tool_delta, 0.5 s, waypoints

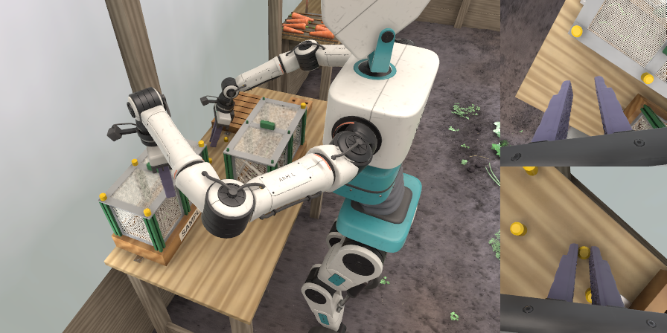R -190 1004 1172, -34 94 -6, -16 0 99, 17. L -238 718 665, 0 100 0, -30 0 95, 32. Base. Camera 1025, -3 70 71, 100 4 0

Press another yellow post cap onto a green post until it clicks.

R538497348500500500483 L500500500 B500500500
